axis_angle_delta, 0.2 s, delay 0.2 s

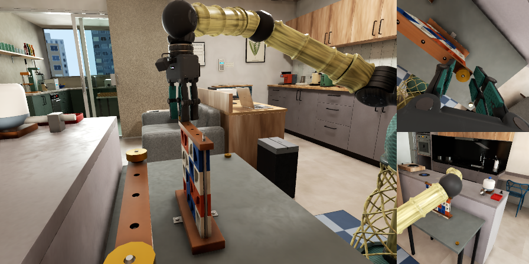R 841 -409 255, 0 0 -100, 5 -100 0, 42. Base. Camera 1145 106 350, -55 -80 -24, -82 57 -3

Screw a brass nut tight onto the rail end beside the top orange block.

position: 0.0 0.0 0.0; gripper: 1.9
base: 0.0 0.0 0.0
